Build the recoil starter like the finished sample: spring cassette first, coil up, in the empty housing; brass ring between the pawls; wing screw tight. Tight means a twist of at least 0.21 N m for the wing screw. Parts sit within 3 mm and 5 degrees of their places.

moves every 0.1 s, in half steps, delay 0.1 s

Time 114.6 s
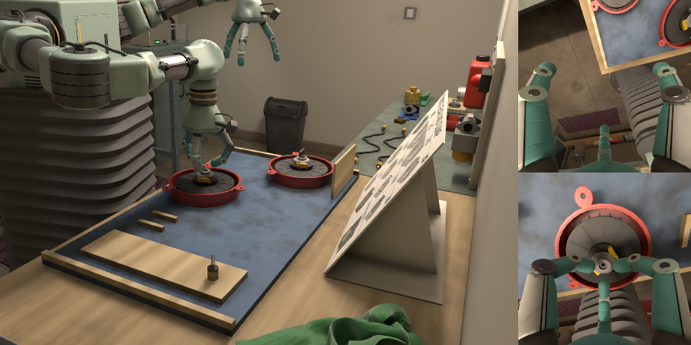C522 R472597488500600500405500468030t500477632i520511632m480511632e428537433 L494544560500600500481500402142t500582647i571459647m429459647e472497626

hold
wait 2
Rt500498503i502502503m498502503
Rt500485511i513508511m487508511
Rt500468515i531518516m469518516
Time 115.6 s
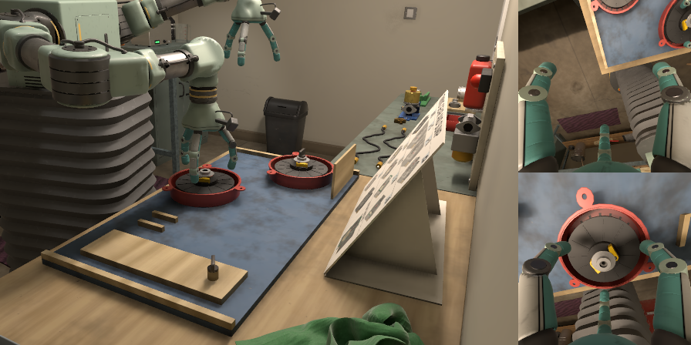C522 R472596488500600500405500468136t500425648i566538648m434538648e428537433 L494544560500600500481500402142t500582647i571459647m429459647e472497626

hold
Rm499500499
R499492492t500511499i493496499m507496499
R503484476t500513500i490494500m510494500
R505478449500504500500t500511499i491495499m509495499
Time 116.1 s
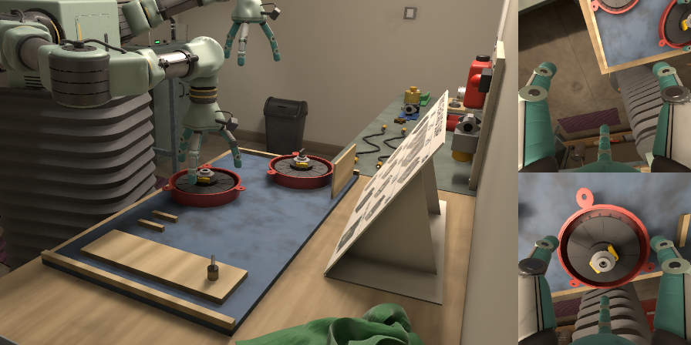C522 R472595487500600500405500468136t500425647i566538647m434538647e428537433 L494544560500600500481500402142t500582647i571459647m429459647e472497626

R509476423500506500500t500507500i491495500m509495500
R510476403500508500500t500505500i491494500m509495500
R513480394501510498500t500505500i490494500m510494500
R514482393500510500500t500505500i491494500m509494500
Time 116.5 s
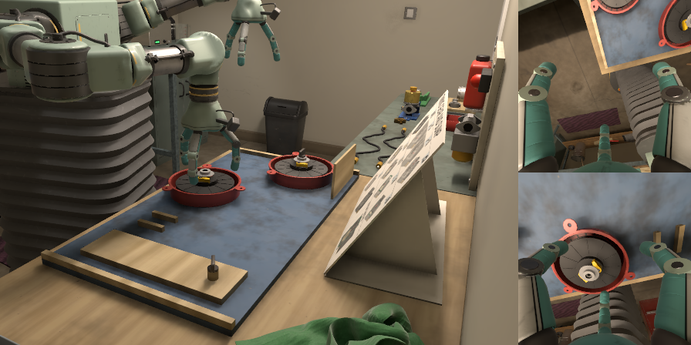C522 R474592474500600500404500471111t500435647i554531647m446531647e422533428 L494544560500600500481500402142t500582647i571459647m429459647e472497626

R515484391498510499500t500507500i490495500m510494500
R515486391498510499500t500508500i490494500m510494500
R514488393498510499500t500508500i490494500m510494500
R514490393500510500500t500508500i490494500m510494500
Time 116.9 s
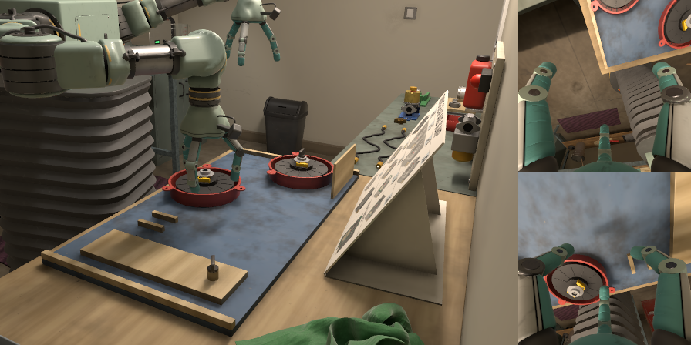C522 R477590455500600500403500477086t500444647i542524647m458524647e414531423 L494544560500600500481500402142t500582647i571459647m429459647e472497626

R514490393500510500500t500508500i489494500m511494500
R512492391500510500500t500508500i489494500m511494500
R512494391498510499500t500512500i489494500m511494500
R514496393498510499500t500512500i489494500m511494500
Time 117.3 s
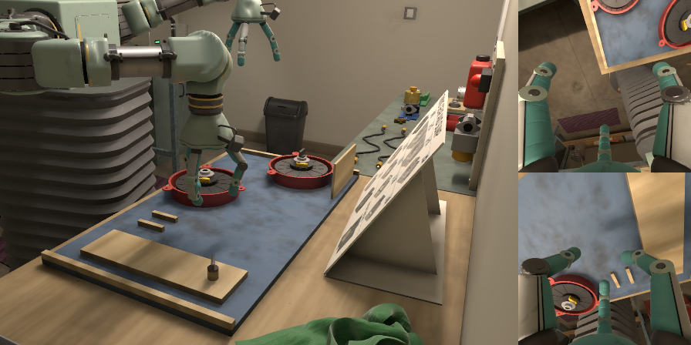C522 R480589433500600501401500484057t500456647i528516647m472516647e410529421 L494544560500600500481500402142t500582647i571459647m429459647e472497626

R514498393498510499500t500512500i489494500m511494500
R514500393498510499500t500512500i495497500m505497500
R514504393497508500500t500512500i496497500m504497500
R514510398497508500500t500510500i498499499m502499499
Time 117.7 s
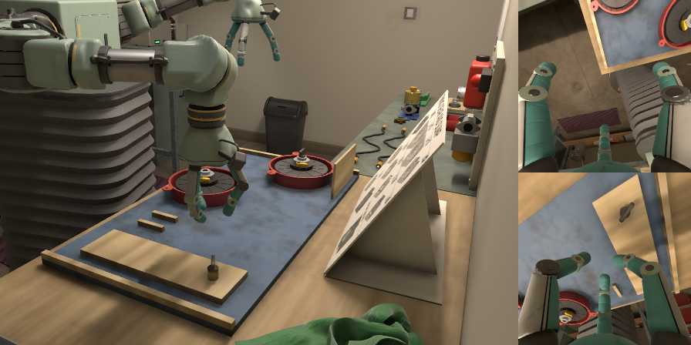C522 R482589416500600501401500489034t500470647i519511647m480511647e411529421 L494544560500600500481500402142t500582647i571459647m429459647e472497626

R512518407t500507497i488493494m512493494
R509524428498506499500t500503500i499499500m501499500
R504528456t500506498i494496497m506496497
R500522482498502499500t500513494i487492492m513492492
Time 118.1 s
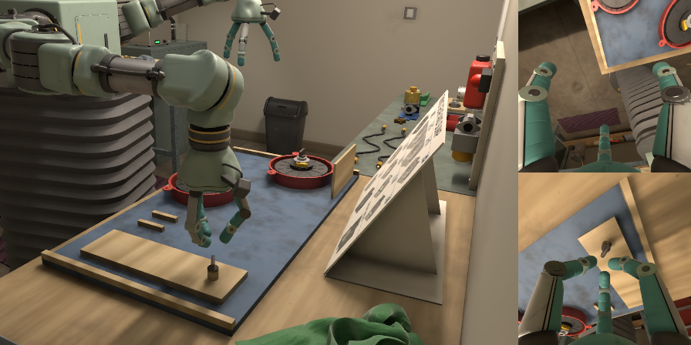C522 R485593401500600501400500493019t500479646i514508645m486508645e418530425 L494544560500600500481500402142t500582647i571459647m429459647e472497626

R497512497t500501500i501501500m499501500
Rt500496503i508505504m492505504
hold
hold
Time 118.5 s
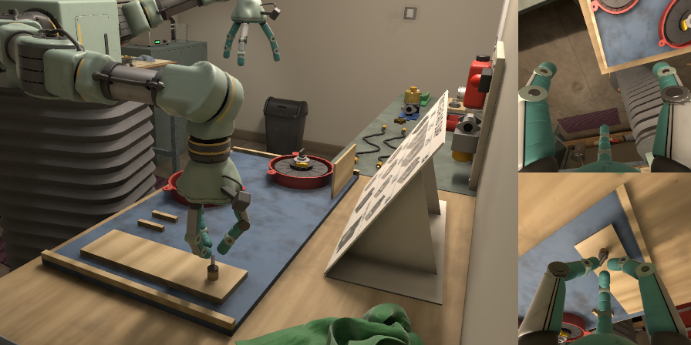C522 R485596399500600500400500493020t500481646i515509646m485509646e419532427 L494544560500600500481500402142t500582647i571459647m429459647e472497626

hold
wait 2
R495494506
hold
hold
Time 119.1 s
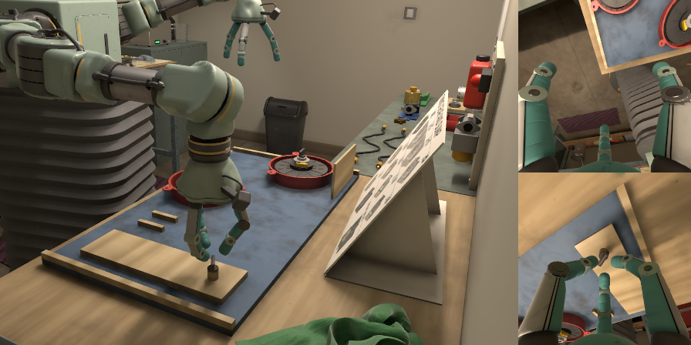C522 R485595399500600500400500493023t500480647i517510646m483510646e419532426 L494544560500600500481500402142t500582647i571459647m429459647e472497626

hold
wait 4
R497510503
R497522503
R497530503
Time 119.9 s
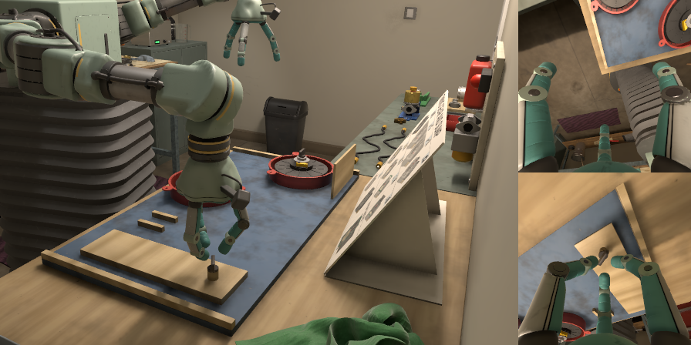C522 R485596399500600500400500493023t500480647i517510646m483510646e419533426 L494544560500600500481500402142t500582647i571459647m429459647e472497626

R497526503
R497518503
R499510504
R496504505
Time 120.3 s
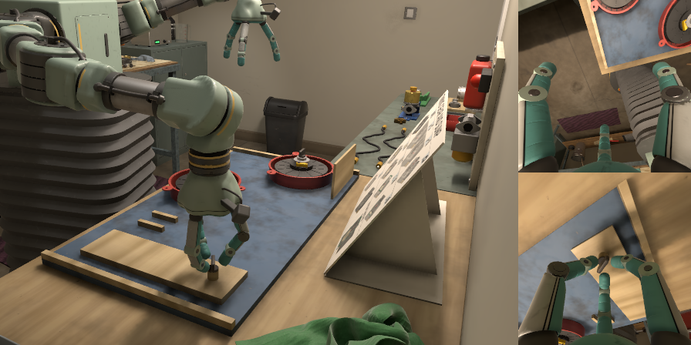C522 R485601399500600500400500493023t500480647i517510646m483510646e420535427 L494544560500600500481500402142t500582647i571459647m429459647e472497626

hold
R496498505
Rt500504500i497498500m503498500
Rt500505500i496498500m504498500
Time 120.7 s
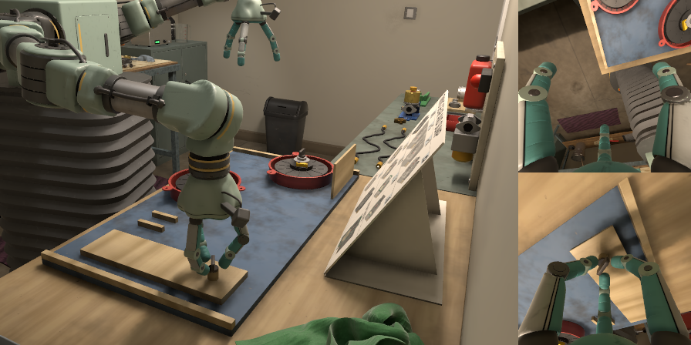C522 R485602399500600500400500493023t500480647i517510646m483510646e420535427 L494544560500600500481500402142t500582647i571459647m429459647e472497626

Rt500505500
Rt500505500i496498500m504498500
Rt500505500i496498500m504498500
Rt500505500i496498500m504498500
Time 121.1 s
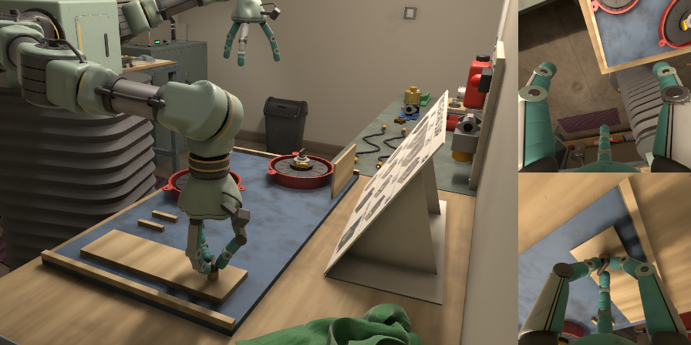C522 R485602399500600500400500493012t500487647i513507647m487507647e420535427 L494544560500600500481500402142t500582647i571459647m429459647e472497626

Rt500501500i496497500m499500500
Ri495497500m499500500
Rt500500499i495496499
Rt500503499i498498499m501499500
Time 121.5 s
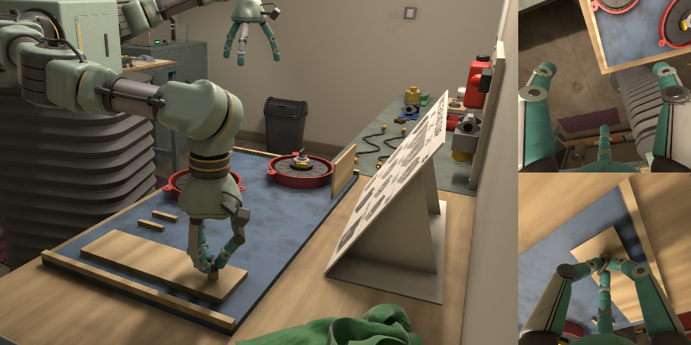C522 R485602399500600500400500493010t500487647i509507648m488508647e420535427 L494544560500600500481500402142t500582647i571459647m429459647e472497626

Rt500507497i495496496m506496497
Rt500510496i492494494m509494495
hold
Rt500508496i493493495m505496497
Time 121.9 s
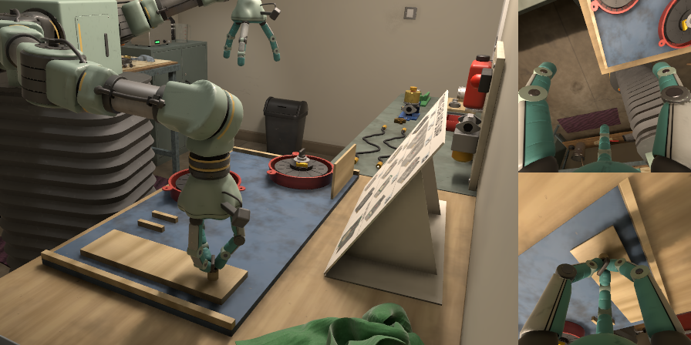C522 R485602399500600500400500493006t500489647i507506646m491506646e420535427 L494544560500600500481500402142t500582647i571459647m429459647e472497626

Rm503496498
Ri494492495
hold
hold
R497488503 L494502498497492500500t500492500i493504500m507504500
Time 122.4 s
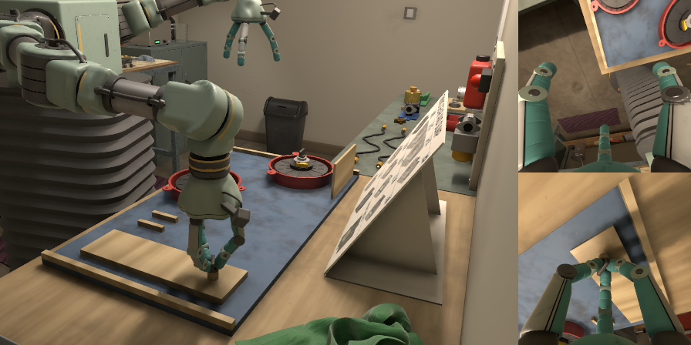C522 R485602399500600500400500493005t500489647i507506646m492506645e420535427 L494544560500600500481500402142t500582647i571459647m429459647e472497626

R497480503t500507497i496492496m501496499 L488508489494484500500t500488500i489506500m511506500
R496462505t500506497i497493497m499497499 L477522477490468502500t500489500i490506500m510506500
R495450512500498500500 L469534465487456502500t500492500i491505500m509505500
R493442536500490500500 L457550449483444504500t500494500i490506500m510506500
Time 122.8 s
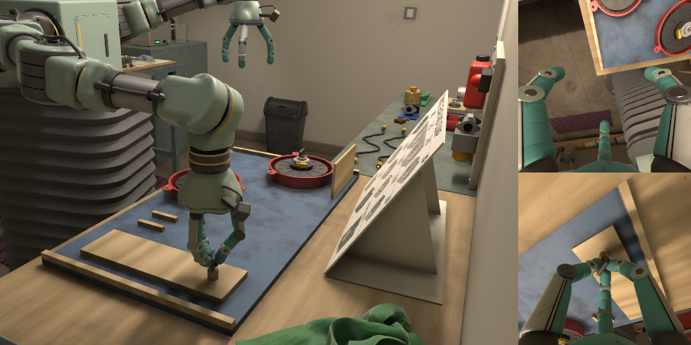C522 R485599399500600500400500493005t500489647i508506646m491506645e420534427 L492546557500600497492497400123t500570647i560465647m440465647e473499626

R489444565500476500500m500497500 L447562436482440505500t500495500i490506500m510506500
R485452590500446500500 L441570427482438505500t500494500i491505500m509505500
R483464602500418500500 L441572425482438505500t500493500i490506500m510506500
R485472606500396500500t500507497i496492497m501496499 L441572425480438504500t500492500i490506500m510506500
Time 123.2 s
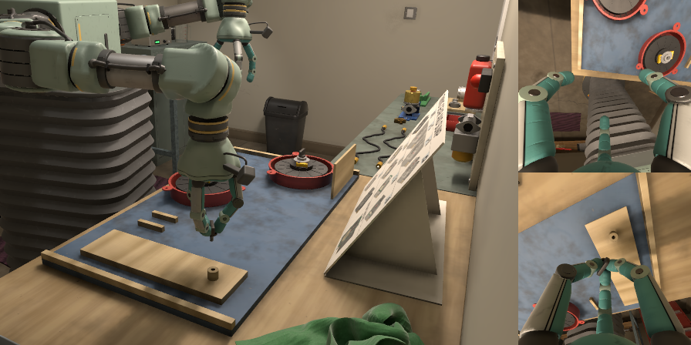C522 R483589412500600500406500467005t500488647i508506646m491506646e413528422 L482559544500599485532486406097t500561647i547473647m453473647e478515621

R485478606500386500500t500508496i495492496m501495498 L441572425480436504500t500492500i490506500m510506500e515594449
R485482606502380501500t500509496i495491496 L440572426480436504500t500492500i490506500m510506500e512596441
R483486607502378501500 L440574426482436505500t500491500i491505500m509505500
R483488607502378501500 L440572426482438505500t500492500i495503500m505503500
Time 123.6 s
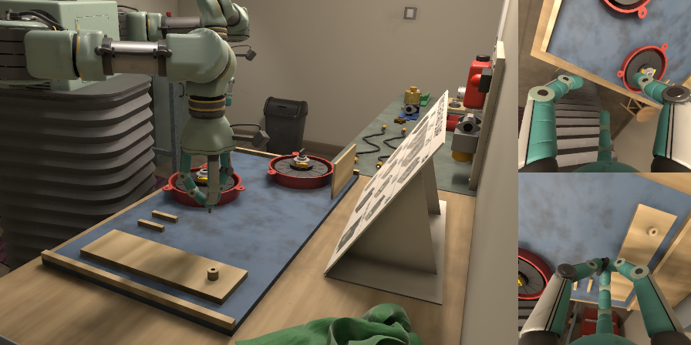C522 R481587430500600500449500414005t500488647i507506646m491506645e410525421 L472572530505597476564478427071t500550647i535480647m465480647e480531612

R485490609500378500500 L441574427482438505500t500489500i496502500m504502500
R485492609500380500500 L441576427480438504500i499501500m501501500
R485492609500380500500 L443578429482436503500t500492498i488507496m512507496
R483492607502380501500 L446576431480436504500t500497500i499500500m501500500e479560423
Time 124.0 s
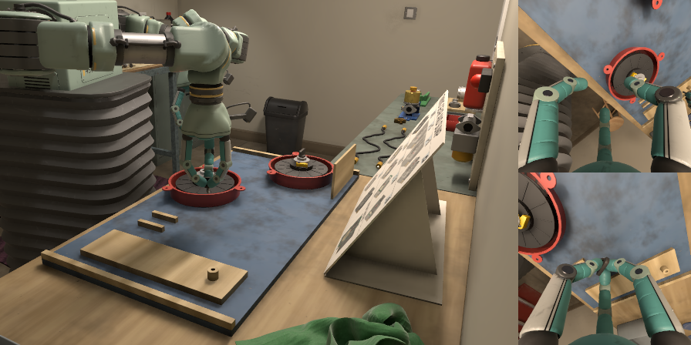C522 R478586448500600500519500402005t500488647i507506647m491506645e412522423 L463585517513594469587474458056t500539647i530483646m470483646e479545599

R485494606502378501500 L450572438482438505500t500492499i492504498m508504498e481538430
R485496606502378501500m500495499 L461558453480438504500t500498500i505497501m495497501e485516444
R485500609500378500500 L471546469482438505500e488508455
R485502609500378500500 L482528484482438503500e493492465
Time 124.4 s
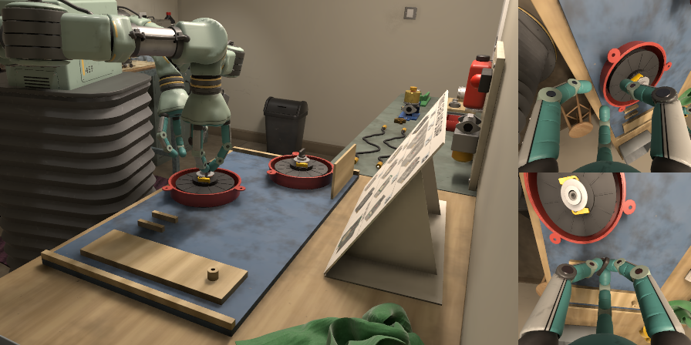C522 R476585466500600500580500440005t500488647i507505646m491505645e418519427 L456596507523591466596473495052t500535646i529483646m471483646e476550588

R485504606500380500500 L490518494483442504500e497482470
R485508599502388501500 L494510498487454502500e498480477
R488512587501402498500 L497506500490468502500e499486486
R489514565501430498500
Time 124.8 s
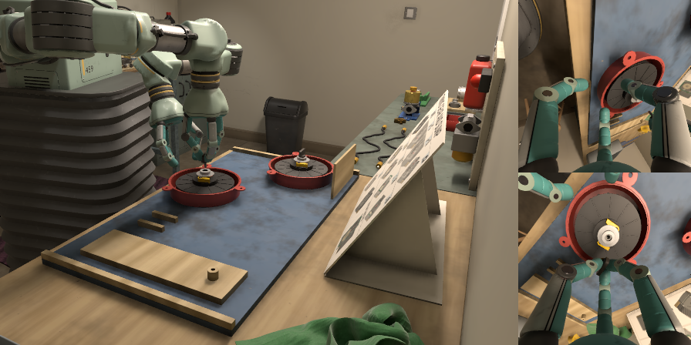C522 R474587482500600500600500497005t500488647i507505646m491505645e424517431 L455599506531589466594476524056t500535646i531482646m469482646e475548584

R493516542500456500500
L497496503499498502500
R498504509
hold
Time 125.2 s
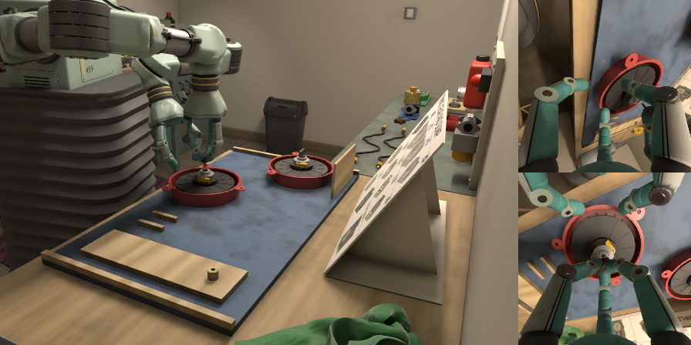C522 R473590489500600500597500524005t500488647i507505646m491505645e429518435 L455600506532588466593477529056t500535646i531482646m469482646e475547583

hold
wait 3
R500498500
hold
hold
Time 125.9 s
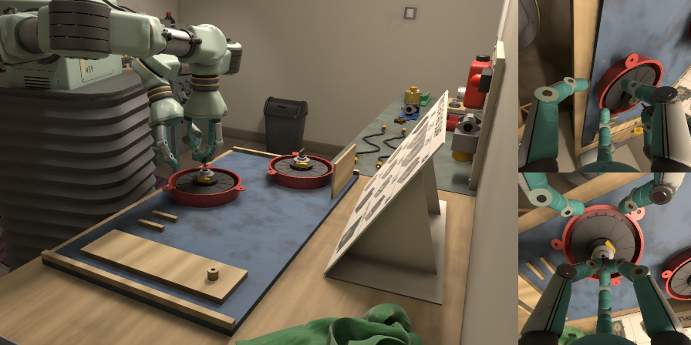C522 R473590489500600500597500523005t500488647i507505646m491505645e429518435 L455599506532588466593477529056t500535646i531482646m469482646e475547583

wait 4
R497502503
R496508502
R496512502
R499510502
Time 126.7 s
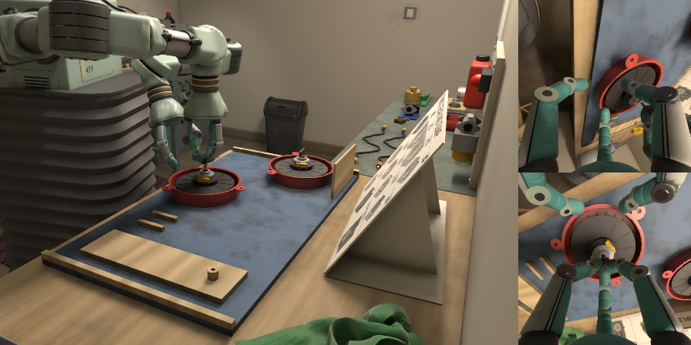C522 R473591488500600500597500523005t500488647i507505646m491505645e429519435 L455599506532588466593477529056t500535646i531482646m469482646e475547583

R499508502
R500504503
R497504503
hold
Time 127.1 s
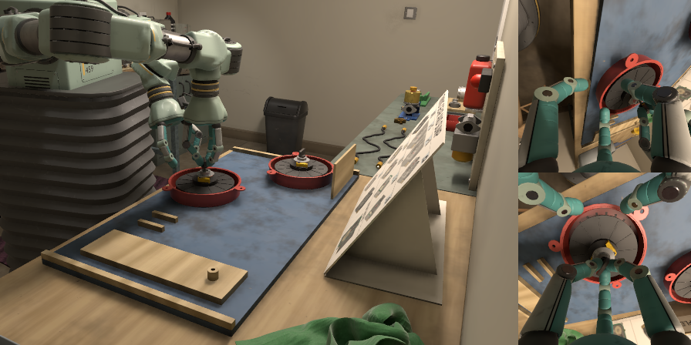C522 R473593488500600500597500523005t500488647i507505646m491505645e429520435 L455599506532588466593477529056t500535646i531482646m469482646e475547583

R497500503
hold
hold
R499500502 L500508500
R499502502 L501518498e498504499
